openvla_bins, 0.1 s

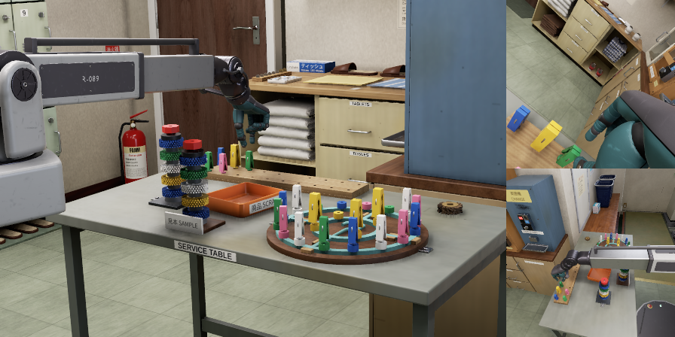R -12 -74 2145, 3 97 24, 55 -22 80, 9, tips 15 28 122, 16 67 122, 7 37 87, -8 32 78, -18 32 70. Base. Camera 542, -3 -97 -24

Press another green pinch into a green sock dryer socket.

128 136 130 128 128 128 16 129 130 128 128 126 127 128 128 128 128 128 128 128 128 128 128 128 128
